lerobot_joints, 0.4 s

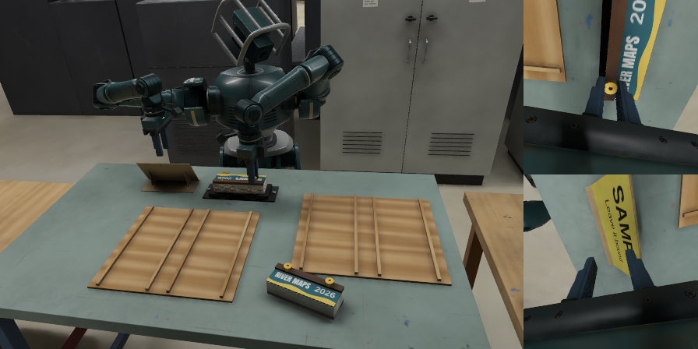R joints 128 66 -100 117 -65 104 -26, 355 -284 129, 1 0 -100, 98 -18 1, 42. L joints 129 6 -124 81 -45 73 128, 474 8 74, 0 -1 -100, -95 31 -1, 17. Torso joints 253. Base. Camera 1509 87 696, -86 -4 -51, -1 100 -7
{"right_j1.pos": 127.7, "right_j2.pos": 66.0, "right_j3.pos": -100.0, "right_j4.pos": 117.4, "right_j5.pos": -65.3, "right_j6.pos": 104.3, "right_j7.pos": -26.5, "right_grip.pos": 38, "left_j1.pos": 128.8, "left_j2.pos": 6.0, "left_j3.pos": -124.1, "left_j4.pos": 81.0, "left_j5.pos": -45.0, "left_j6.pos": 72.9, "left_j7.pos": 128.1, "left_grip.pos": 15, "t1.pos": 252.6, "forward.pos": 0.0, "left.pos": 0.0, "turn_left.pos": 0.0}

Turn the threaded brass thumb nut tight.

{"right_j1.pos": 127.8, "right_j2.pos": 65.9, "right_j3.pos": -100.0, "right_j4.pos": 117.3, "right_j5.pos": -65.2, "right_j6.pos": 104.4, "right_j7.pos": -26.5, "right_grip.pos": 38, "left_j1.pos": 123.6, "left_j2.pos": 9.0, "left_j3.pos": -116.3, "left_j4.pos": 80.7, "left_j5.pos": -53.0, "left_j6.pos": 77.9, "left_j7.pos": 82.0, "left_grip.pos": 0, "t1.pos": 251.7, "forward.pos": 0.0, "left.pos": 0.0, "turn_left.pos": 0.0}
